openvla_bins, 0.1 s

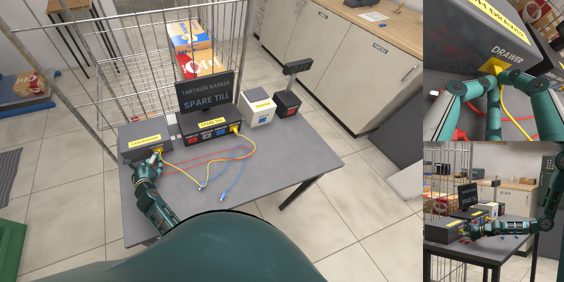R -248 70 835, 16 -60 79, 98 -3 -22, 3, tips 0 -4 151, 13 8 152, -9 5 153. Base. Head 11 54. Camera 765, 0 -58 -81

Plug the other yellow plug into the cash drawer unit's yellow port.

128 128 128 128 128 128 32 128 123 128 130 130 129 123 131 129 128 128 128 128 128
